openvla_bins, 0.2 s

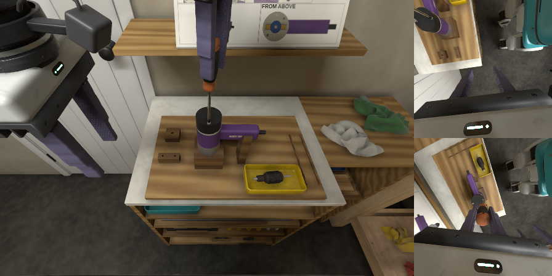R 11 -130 342, 0 61 79, -49 69 -54, 32. L -175 22 312, 0 61 79, -1 79 -61, 60. Base. Head 0 52. Camera 564, 0 -62 -79

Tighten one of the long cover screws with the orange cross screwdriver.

127 129 127 129 171 185 0 128 128 128 128 128 128 119 128 128 128 128 128
